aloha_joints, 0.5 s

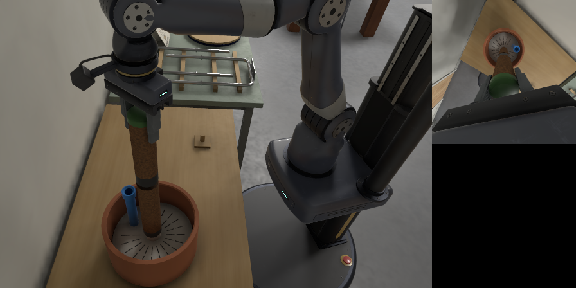R joints -11 33 48 0 99 153, 562 94 433, 1 0 -100, 61 -80 1, 48. Torso joints 372. Base. Camera 591 545 839, -26 -66 -70, -95 29 8
[-0.186, 0.571, 0.831, -0.004, 1.731, 2.675, 0.44, 0.372, 0.000, 0.000, 0.000]

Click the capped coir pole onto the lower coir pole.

[-0.186, 0.571, 0.863, -0.004, 1.700, 2.676, 0.35, 0.372, 0.000, 0.000, 0.000]
